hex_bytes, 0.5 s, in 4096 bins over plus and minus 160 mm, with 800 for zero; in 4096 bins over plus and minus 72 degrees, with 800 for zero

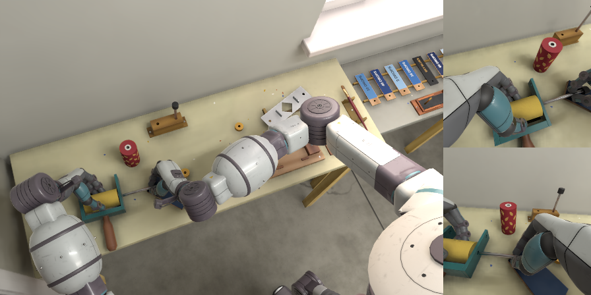R -113 1199 381, -46 89 -7, -14 0 99, 0, tips 22 47 152, 25 69 154, 9 56 78. L -274 1198 339, 54 81 -25, 27 -44 -86, 44, tips 22 -25 153, 29 -89 154, 6 -91 154. Base. Camera 1237, 8 91 40, 100 -8 0

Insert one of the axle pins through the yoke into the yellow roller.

8777E783E800800800FFA800800800800800800800800800800800800800800800C09800800800800800800800800800800800800
